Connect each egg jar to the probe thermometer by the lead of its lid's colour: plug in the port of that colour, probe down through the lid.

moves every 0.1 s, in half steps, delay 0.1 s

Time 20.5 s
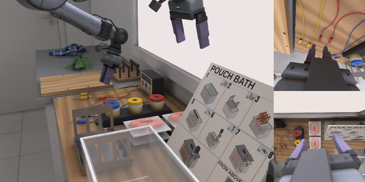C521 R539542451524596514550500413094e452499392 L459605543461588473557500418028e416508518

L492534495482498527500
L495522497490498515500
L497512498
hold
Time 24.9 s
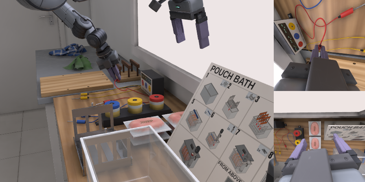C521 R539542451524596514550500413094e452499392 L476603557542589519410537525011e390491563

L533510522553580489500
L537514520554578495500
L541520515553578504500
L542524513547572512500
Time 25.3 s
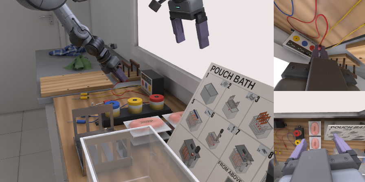C521 R539542451524596514550500413094e452499392 L484606562558579522447517583011e399493567

L547522516531548511500
L548518517514524507500
L537512513505508503500
L523504508
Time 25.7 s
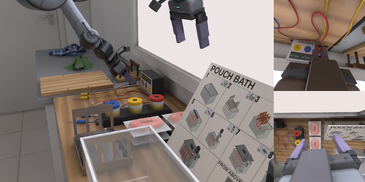C521 R539542451524596514550500413094e452499392 L494610565558579520468500595011e410495567

hold
hold
L500500500
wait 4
L504500501500502500500
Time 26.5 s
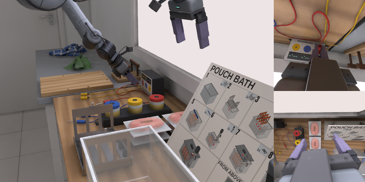C521 R539542451524596514550500413094e452499392 L495610566558579520467500594011e410495567

L509498501499502502500
L511498502
L509500504
L509500504
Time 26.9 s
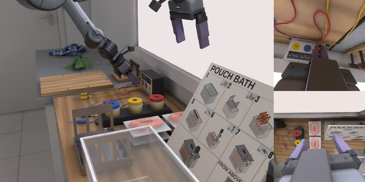C521 R539542451524596514550500413094e452499392 L497610566558579519468501595011e411495567

L511500502
L508500503
hold
hold
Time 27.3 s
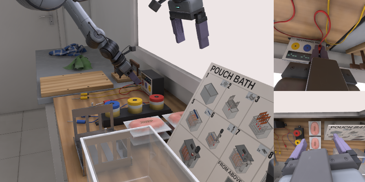C521 R539542451524596514550500413094e452499392 L498610566558579519468501595011e413495567

L509498504501500498500
L516496505
L523494508501500496500
L525494509502500494500
L529492510
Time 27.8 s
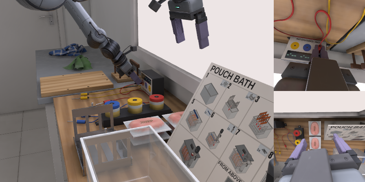C521 R538542451524596514550500413094e452499392 L500610567558579519468500595011e414495567

L534490513502500494500
L531490511
hold
L522492507
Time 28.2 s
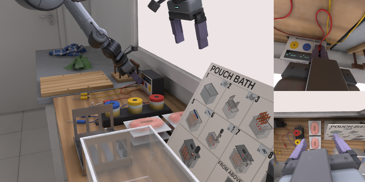C521 R538542451524596514550500413094e452499392 L501610567558579519468500595011e415495567

L511496502502500497500
L503498499500500500500
L497500498
hold
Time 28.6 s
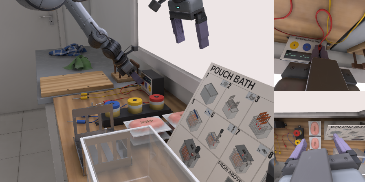C521 R539542451524596514550500413094e452499392 L501610567557580519468500595011e414495567

L497500498
hold
hold
L497500498499500502517
hold
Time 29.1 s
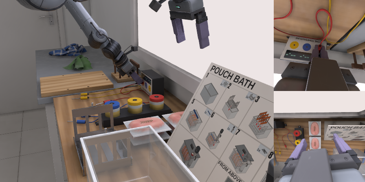C521 R539542451524596514550500413094e452499392 L501610567558579519468500595011e414495567

hold
hold
hold
L500500500
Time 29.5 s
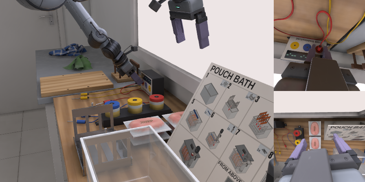C521 R539542451524596514550500413094e452499392 L500610567557580519468500595028e414495567

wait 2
L492484497
L483468493498496499500
L477464492484476495500
L478466486469454489500
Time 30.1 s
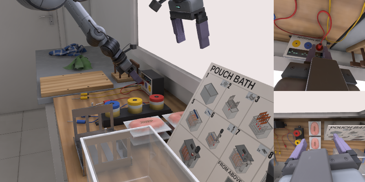C521 R539542451524596514550500413094e452499392 L498605566557580520464503593028e408493570

L476472482460436488500
L474478481453426491500
L475486476450422496500
L475492476448422502500
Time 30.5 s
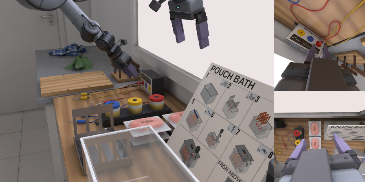C521 R539542451524596514550500413094e452499392 L493600562554581521430529566028e400493567

L476498475451420506500e473516458
L476502475455418511500e479522445
L477504473458418513500
L479506474461416515500
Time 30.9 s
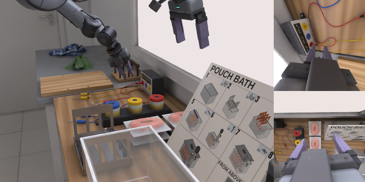C521 R539542451524596514550500413094e452500392 L487599557538591518408539499028e394496558

L478508476465414517500
L477508473468414520500
L477508473472414525500
L477510473475414527500
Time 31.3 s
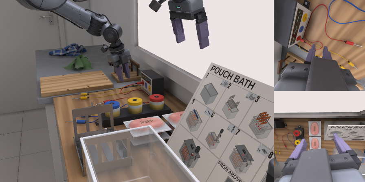C521 R539542451524596514550500413094e452500392 L481601550513599508432515428028e397504535

L477510473480414530500
L477510470484414535500
L477510470489416538500
L477510470491418542500
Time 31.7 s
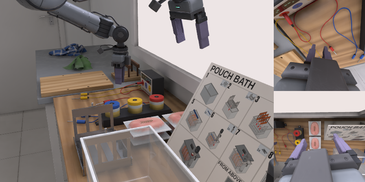C521 R539542451524596514550500413094e452499392 L476603544488599493492492401028e409508519

L473512468495420547500
L473514465498426551500
L472518467495450547500
L472520470491474539500
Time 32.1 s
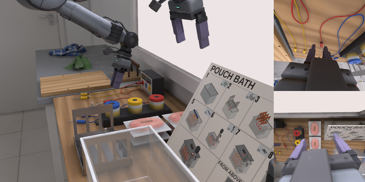C521 R539542451524596514550500413094e452499392 L470606536463589474551496414028e424508517

L478518476490490527500
L487512484490498515500
L493506493496500507500
hold
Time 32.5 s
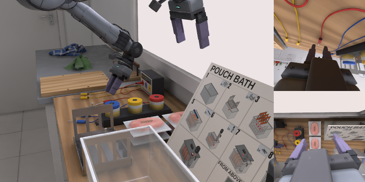C521 R539542451524596514550500413094e452499392 L466610531450579465557500418028e431508520

hold
hold
hold
L498508499
L497516498
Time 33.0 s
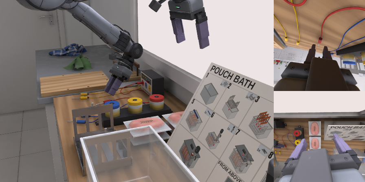C521 R539542451524596514550500413094e452500392 L465610531450579465557500418028e432508520

L495524497
L493528496
L493526496
L493520496
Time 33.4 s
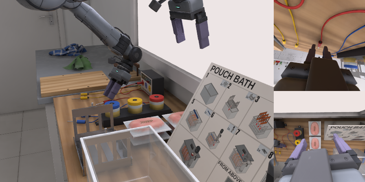C521 R539542451524596514550500413094e452500392 L464616530449579465557500418028e435507523

L497514498
L498510499
hold
hold
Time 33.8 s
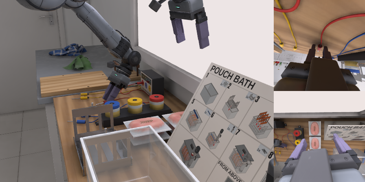C521 R539542451524596514550500413094e452499392 L463618530449579465557500418028e437507524

hold
L500500500500500500472
hold
hold
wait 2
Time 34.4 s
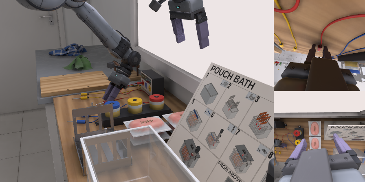C521 R539542451524596514550500413094e452500392 L463618530450579465557500418013e437507524

hold
hold
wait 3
L501484498
L504468498501500498500
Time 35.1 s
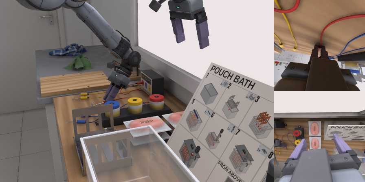C521 R539542451524596514550500413094e452500392 L464617530450579465557500418013e436507523

L505454496507502490500
L509442497513506480500
L514436497521510468500
L521434497527512458500
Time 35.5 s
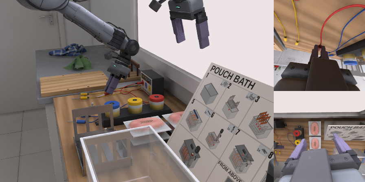C521 R539542451524596514550500413094e452500392 L466605529461589475554500416013e416508513

L530434494529514449500
L541436489532516440500
L554440480534516434500e391470531
L563450470531518432500e416472548
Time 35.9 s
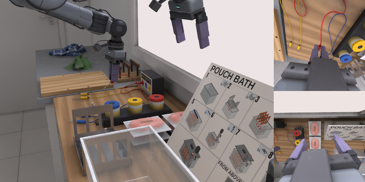C521 R539542451524596514550500413094e452500392 L475590527502600501544500410013e391503514

L573460462529518430500e444478545
L576470457527518429500
L580480452525516430500
L585486448523516432500
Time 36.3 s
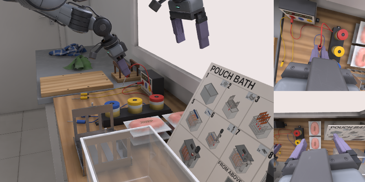C521 R539542451524596514550500413094e452499392 L491583517552584517532500405013e383500520

L588488443517514444500
L588494436511510462500
L577506441506504480500
L560518453503502492500
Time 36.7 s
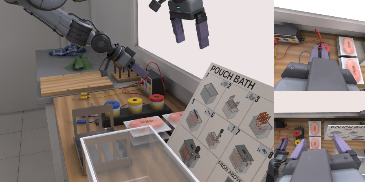C521 R539542451524596514550500413094e452499392 L510583504576562520525500403013e394504513

L539522470
L520518484
L507512493
hold
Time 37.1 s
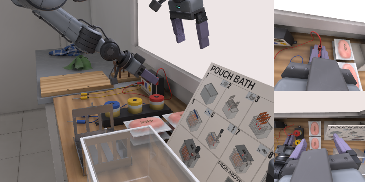C521 R539542451524596514550500413094e452499392 L516586500577561519524500403013e402505509

hold
hold
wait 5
L500504500
L499508502501500498500
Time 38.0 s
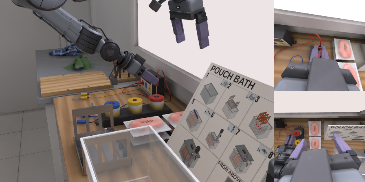C521 R539542451524596514550500413094e452499392 L515587500576561519524500403013e402505509

L500508500
L500508500
L500510500
L500510500
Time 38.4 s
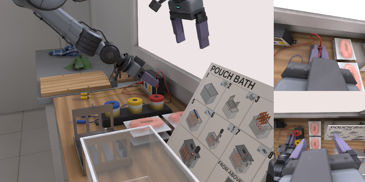C521 R539542451524596514550500413094e452499392 L515589500577561520524501403013e403505509

L500508500
hold
hold
hold
L500508500
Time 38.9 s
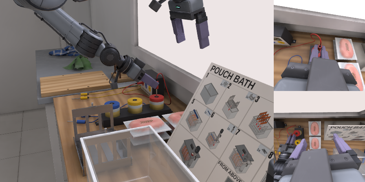C521 R539542451524596514550500413094e452499392 L515590500577561520524501403013e404506509

L500516500
L497526501
L494532501499500502500
L493534500499500504500
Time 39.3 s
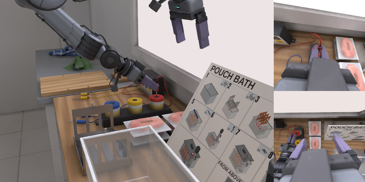C521 R539542451524596514550500413094e452499392 L515594500577560520524500403013e406506508

L491534499
L490534501500500507500
L487530501
hold
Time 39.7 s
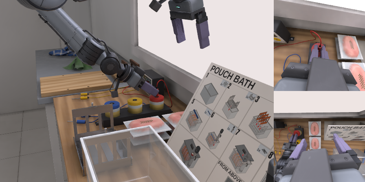C521 R539542451524596514550500413094e452499392 L515599500577561520524501403013e409506507

hold
L490514501
L494506501499500504500
L497504501501500503500
L497502501500500500500
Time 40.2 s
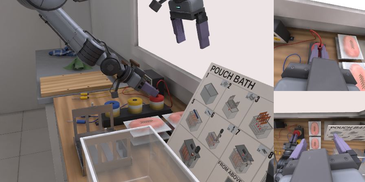C521 R539542451524596514550500413094e452499392 L515599500577560520524501403013e409506507

L499500502
hold
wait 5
L499500502500500500515
hold
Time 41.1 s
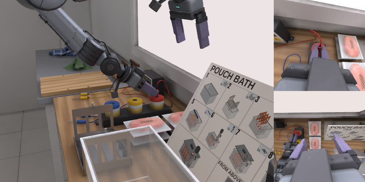C521 R539542451524596514550500413094e452499392 L515599500577560519524500403013e409506508

hold
hold
hold
hold
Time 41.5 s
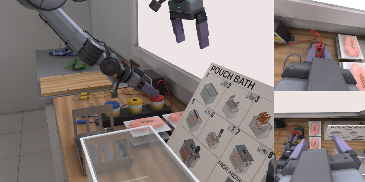C521 R539542451524596514550500413094e452499392 L515599500577560519524500403028e409506508

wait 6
L486488496
L469474496
L445466507
L430464523499500504500e418484537
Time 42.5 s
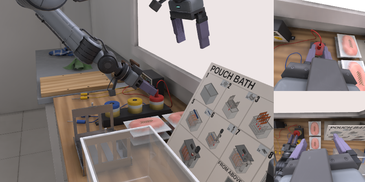C521 R539542451524596514550500413094e452499392 L512596500577560519524500403028e404506508

L416480548496502521500
L410502568491502539500
L412514576488502552500
L413518574486504561500
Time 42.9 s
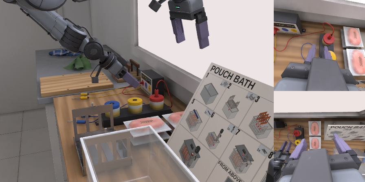C521 R539542451524596514550500413094e452500392 L491592511563577515523500403028e384500522

L414520573485504567500
L416518574484504568500
L416516574485502569500
L413514574487502571500
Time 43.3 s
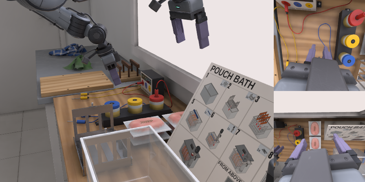C521 R539542451524596514550500413094e452500392 L472596527518598504520500402028e383499528

L409516572487504571500
L409518569487502571500
L411528566488502566500
L416536562488502559500
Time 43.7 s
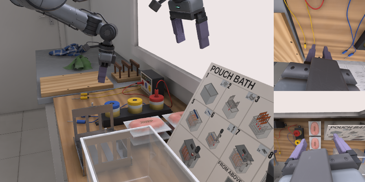C521 R539542451524596514550500413094e452499392 L452600544467594495518501402028e398505523

L429540549491500547500
L447540537494500532500
L467532521497500515500
L481520514
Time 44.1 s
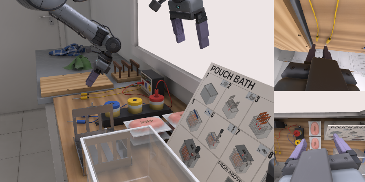C521 R539542451524596514550500413094e452499392 L439607553441580490517500401028e408507531

L491510506
L499504502500500500500
hold
hold
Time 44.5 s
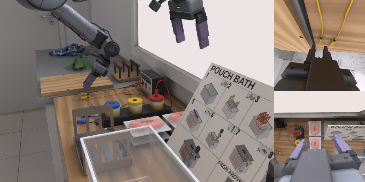C521 R539542451524596514550500413094e452500392 L436610555439579490517500401028e409507533

hold
L498508499
L497516498
L494524498
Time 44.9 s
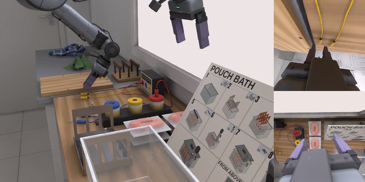C521 R539542451524596514550500413094e452500392 L436612555439579490517500401028e410507534

L492528497
L494526498
L494520498
L496514499
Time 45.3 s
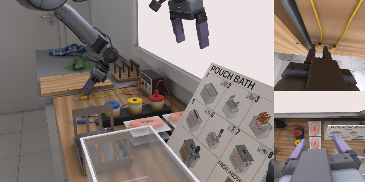C521 R539542451524596514550500413094e452500392 L434617554439579490517500401028e413507536

L497508501
hold
L500502500
hold
